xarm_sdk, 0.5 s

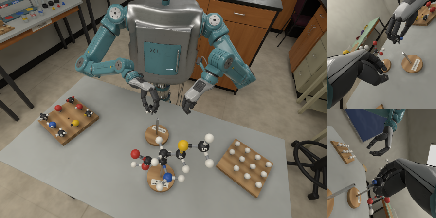R 491 -6 229, 61 28 -74, 36 73 57, 29, tips 15 25 124, 24 68 125, 7 68 125. L 485 155 248, 0 0 -100, -77 64 0, 11, tips 15 -33 124, 24 -60 125, 6 -60 126. Base. Camera 951 66 779, -64 -3 -77, -10 99 5
right.set_servo_cartesian([491.4, -6.5, 229.1, 142.3, 20.3, 138.6])
right.set_gripper_position(253)
right.move_thumb(15.4, 24.6, 124.3)
right.move_index(23.8, 68.3, 125.2)
right.move_middle(6.7, 68.1, 125.1)
left.set_servo_cartesian([485.4, 155.4, 248.4, 180.0, 0.2, -129.6])
left.set_gripper_position(99)
left.move_thumb(15.0, -33.5, 124.2)
left.move_index(23.8, -59.5, 125.2)
left.move_middle(5.9, -59.8, 125.5)
base.move(0.0, 0.0, 0.0)

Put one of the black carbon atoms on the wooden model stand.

right.set_servo_cartesian([483.4, 22.7, 201.1, 147.2, 24.3, 149.7])
right.set_gripper_position(125)
right.move_thumb(15.4, 30.8, 123.1)
right.move_index(22.9, 65.5, 124.1)
right.move_middle(6.6, 64.3, 124.0)
left.set_servo_cartesian([485.3, 155.1, 248.5, 180.0, 0.2, -129.6])
left.set_gripper_position(101)
left.move_thumb(14.7, -33.6, 124.9)
left.move_index(24.0, -60.0, 126.0)
left.move_middle(6.0, -60.0, 125.6)
base.move(-0.1, 0.1, 0.0)
